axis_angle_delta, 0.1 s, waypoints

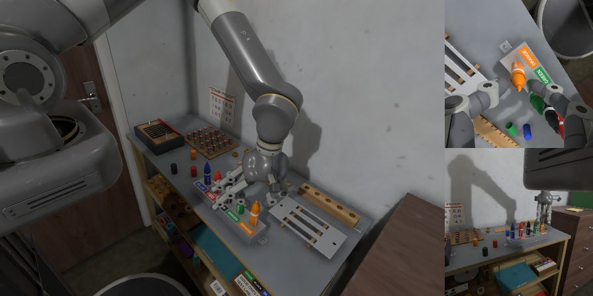R 436 -190 131, -3 3 -100, -74 67 5, 31, tips 0 -28 175, 30 115 164, 0 26 177, -30 121 160. Base. Camera 80 -430 584, 57 61 -55, 74 -67 2

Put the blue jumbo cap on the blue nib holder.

position: 0.0 0.0 2.0; rotation: -0.38 0.42 -0.82 0.6; gripper: 3.2; thumb: 0.0 -0.1 0.0; index: 0.0 0.9 -0.7; middle: 0.0 0.0 0.0; ring: 0.0 0.3 -0.2
base: 0.0 0.0 0.0
